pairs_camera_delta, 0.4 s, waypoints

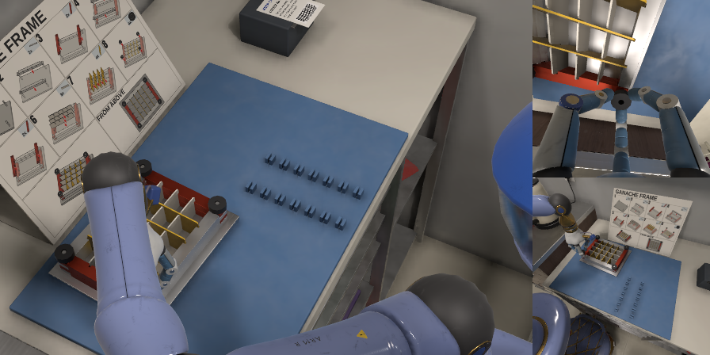R -184 163 1193, 2 63 78, 70 55 -46, 24, tips 0 -20 146, 17 9 146, -17 10 146. Base. Camera 1912, -2 -63 -78

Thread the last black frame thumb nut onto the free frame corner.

position x=+0 y=+2 z=+1 grip=-15 thumb thumb_x=+0 thumb_y=+4 thumb_z=-1 index index_x=-6 index_y=-3 index_z=-2 middle middle_x=+6 middle_y=-2 middle_z=-2 | base forward=+0 left=+0 turn_left=+0.0
